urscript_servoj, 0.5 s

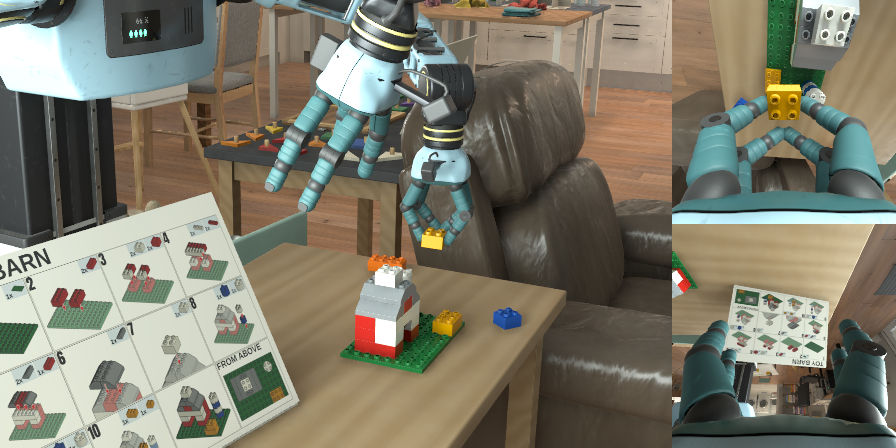R joints 106 24 -116 52 120 -107 108, 531 -235 381, -39 -4 -92, 10 -99 0, 112, tips 19 -66 131, 19 66 131, -19 66 131, -19 -66 131. L joints 57 63 -81 109 70 -76 58, 417 273 161, -1 0 -100, -98 -20 1, 25, tips 19 21 130, 19 -21 131, -19 -5 126, -19 5 126. Torso joints 793. Base. Camera 1029 -1032 626, -50 81 -30, 85 52 1
servoj([1.8502, 0.4168, -2.0196, 0.8998, 2.1023, -1.8588, 1.8835]) # right
rq_move(0) # right
set_thumb([0.019, -0.066, 0.131]) # right
set_index([0.019, 0.066, 0.131]) # right
set_middle([-0.019, 0.066, 0.131]) # right
set_ring([-0.019, -0.066, 0.131]) # right
servoj([0.9983, 1.1059, -1.4050, 1.9027, 1.2197, -1.3302, 1.0178]) # left
rq_move(198) # left
set_thumb([0.019, 0.021, 0.130]) # left
set_index([0.019, -0.021, 0.131]) # left
set_middle([-0.019, -0.005, 0.126]) # left
set_ring([-0.019, 0.005, 0.126]) # left
set_torso([0.793])
set_base([0.000, 0.000, 0.0000])

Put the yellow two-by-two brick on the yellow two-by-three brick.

servoj([1.8526, 0.4184, -2.0191, 0.9028, 2.1031, -1.8605, 1.8852]) # right
servoj([0.9091, 0.9666, -1.5014, 1.5698, 1.1630, -1.1059, 0.7956]) # left
rq_move(233) # left
set_thumb([0.019, -0.001, 0.121]) # left
set_index([0.019, 0.014, 0.113]) # left
set_middle([-0.019, 0.012, 0.116]) # left
set_ring([-0.019, -0.013, 0.115]) # left
set_base([0.000, 0.000, -0.0001])
